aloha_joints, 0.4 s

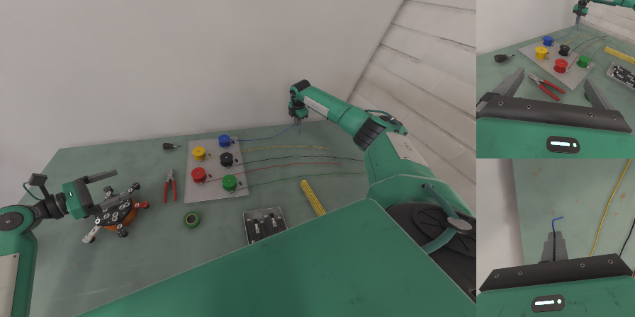R joints 67 50 -68 58 -118 86 97, 696 -581 81, 1 -24 -97, -100 1 -1, 1. L joints 1 36 7 118 96 -69 131, 510 248 189, 39 -87 -30, -91 -41 1, 110. Torso joints 655. Base. Head -20 50. Camera 127 -27 641, 60 -22 -77, -34 -94 0
[0.022, 0.626, 0.130, 2.062, 1.684, -1.205, 2.281, 1.00, 1.171, 0.879, -1.184, 1.016, -2.067, 1.509, 1.692, 0.01, 0.655, 0.000, 0.000, 0.000, -0.345, 0.874]

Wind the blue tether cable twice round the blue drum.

[0.021, 0.626, 0.130, 2.063, 1.684, -1.205, 2.282, 1.00, 1.299, 0.906, -1.199, 1.277, -2.175, 1.612, 1.719, 0.00, 0.655, 0.000, 0.000, 0.000, -0.343, 0.875]
